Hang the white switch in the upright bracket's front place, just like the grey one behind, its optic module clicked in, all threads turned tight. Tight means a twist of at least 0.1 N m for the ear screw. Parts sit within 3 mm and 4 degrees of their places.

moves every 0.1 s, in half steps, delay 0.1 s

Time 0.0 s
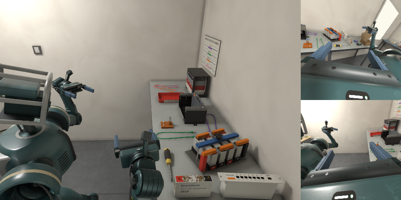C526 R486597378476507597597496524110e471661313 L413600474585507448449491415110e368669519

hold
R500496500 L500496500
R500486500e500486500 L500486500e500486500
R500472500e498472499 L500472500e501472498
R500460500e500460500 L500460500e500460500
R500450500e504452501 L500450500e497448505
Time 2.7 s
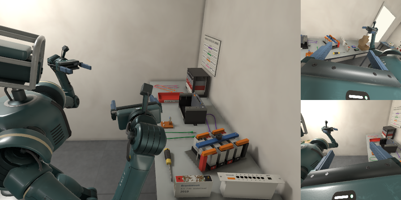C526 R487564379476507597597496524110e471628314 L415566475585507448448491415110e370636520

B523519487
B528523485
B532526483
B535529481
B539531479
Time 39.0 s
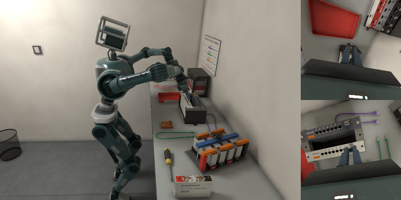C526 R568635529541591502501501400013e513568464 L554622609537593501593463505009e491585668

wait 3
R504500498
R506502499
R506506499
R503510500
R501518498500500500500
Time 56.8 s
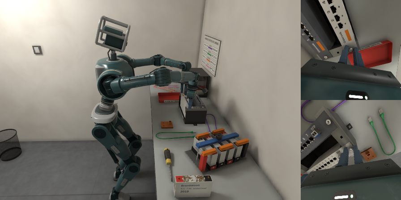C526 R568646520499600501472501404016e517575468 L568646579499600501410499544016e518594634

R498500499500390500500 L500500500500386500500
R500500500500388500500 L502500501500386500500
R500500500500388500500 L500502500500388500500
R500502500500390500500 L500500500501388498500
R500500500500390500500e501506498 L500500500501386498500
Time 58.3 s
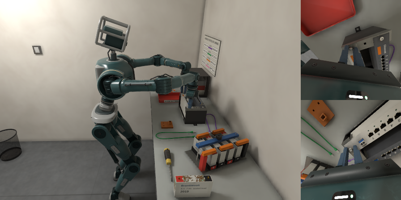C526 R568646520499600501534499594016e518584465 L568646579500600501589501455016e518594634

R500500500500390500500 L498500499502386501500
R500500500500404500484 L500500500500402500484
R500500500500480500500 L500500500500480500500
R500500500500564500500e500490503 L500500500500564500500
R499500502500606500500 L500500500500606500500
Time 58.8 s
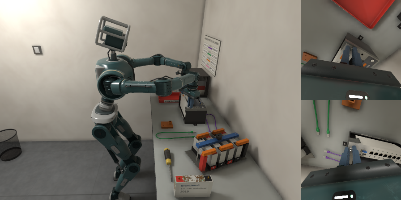C526 R568646519499600501460498591010e518587464 L568646579499600501595500530010e518593634

R499500502500612500500 L500500500499612502500
R499500502502612501500 L500500500499612502500
R499500502502614501500 L500500500497614500500
R500500503500614500500e499488504 L500500500498614499500
R500500503500612500500 L500500500498614499500
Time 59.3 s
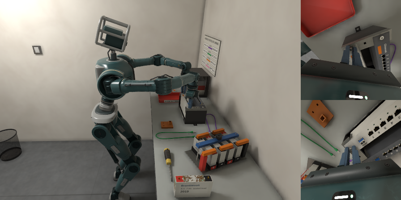C526 R568646519499600501556499583009e518585464 L568646579499600501576501435009e518594634

R500498503500612500500 L500500500500614500500
R500498503500614500500e498486503 L500500500499612502500
R500498503500614500500 L500500500499612502500
R502498504501612498500 L500500500497612500500
R502498504501612498500 L500500500497614500500
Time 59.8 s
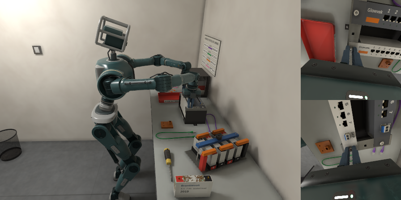C526 R568646519498600501600502493009e518581465 L568646579499600502482501402009e518594634

R502498504501614498500e500484507 L500500500497614500500
R503498502501614498500 L501500498500612500500
R503498502501612498500 L501500498500612500500
R503498502501612498500 L501500498499614502500
R503498502500612500500 L500500500497614500500
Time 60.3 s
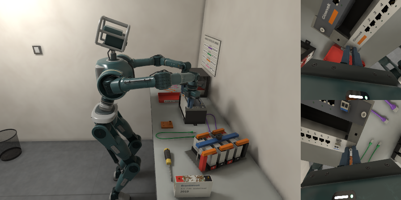C526 R568646519498600501544502410009e517578466 L568646579500600502406500466009e518595634

R503498502500614500500e499482509 L500500500497612500500
R504498501498614499500 L500500500499612502500
R504498501498614499500 L498498499499614502500
R504498501501614498500 L498498499499614502500
R503498500500614497500 L498498499500614500500
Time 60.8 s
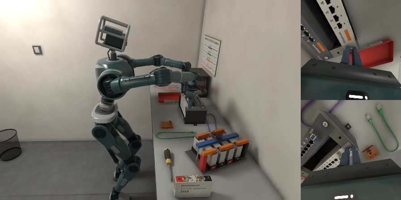C526 R568646520498600501444500417009e517575468 L568647579500600501424499564009e518595634

R503498500498612499500e496478512 L498498499500614500500
R503498500500612500500 L498498499499612502500
R504498498500614500500 L500498500499612502500
R504498498500614500500 L500498500499614502500
R502498497498606499500 L500498500500606500500
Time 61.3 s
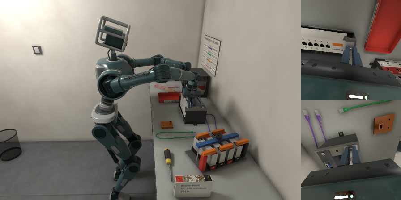C526 R568646520498600502400498507009e516570470 L568647579500600501517499598009e518595634

R501498498498566499500 L500498500500566500500
R501498498500524500510 L500498500500524500510
R501496498500504500507 L500498500500504500506
hold
R500500500
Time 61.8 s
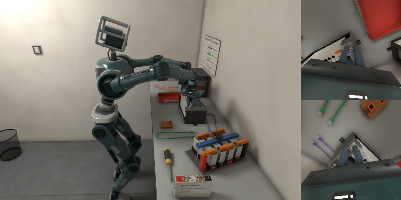C526 R568646520499600502416498554016e516568471 L568646579500600501563499577017e518595634

hold
hold
R500500500500454500500 L499502502500454500500
R499502502500408500500 L499502502500406500500e499492502
R500502500500388500500e503514492 L500500500500388500500
R500502500500386500500 L501498498500388500500
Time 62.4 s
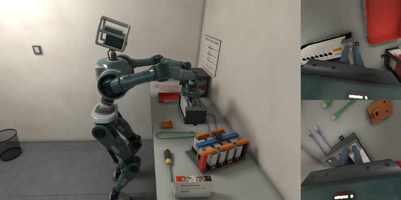C526 R568646520499600501403498524016e516570470 L568647579499600501535499594015e518595635

R502500501500388500500 L500500500500388500500
R500502500500388500500 L500502500502386501500
R500500500500388500500 L500500500502386501500
R500500500500386500500 L498500499501388498500
R500502500500386500500 L500500500501388498500
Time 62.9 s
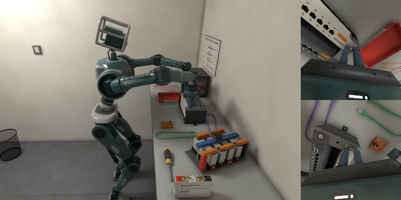C526 R568646520499600501430500428016e517574468 L568647579499600501436498577015e518594634

R500500500500388500500 L500500500500386500500
R500500500500388500500 L501500498500386500500
R500500500500386500500e499508494 L500500500500388500500
R500500500500386500500 L500500500500388500500
R500500500500388500500 L500500500501386498500
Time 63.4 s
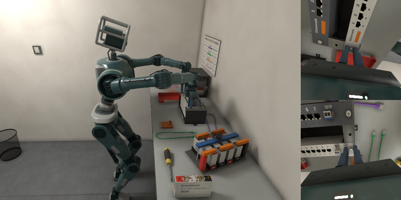C526 R568646520499600501528501404016e518578466 L568647579499600501401499484015e518594634

R500502500500388500500 L500500500503386500500
R500500500500388500500 L500500500502388501500
R499500502500386500500 L500500500500388500500
R499500502500386500500e501506498 L500500500500388500500
R500500500502388501500 L500500500501388498500
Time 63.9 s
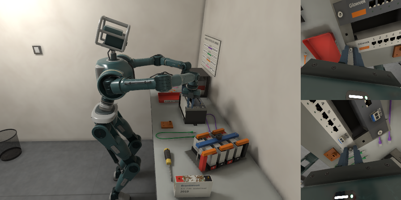C526 R568646520499600501597501476016e518582465 L568647579499600501465501406015e518594634

R500502500500388500500 L500500500501386498500
R500502500500386500500 L500500500500386500500
R500500500500386500500 L500500500500388500500
R501500498500388500500 L500500500502388501500
R500500500500388500500 L500500500502386501500
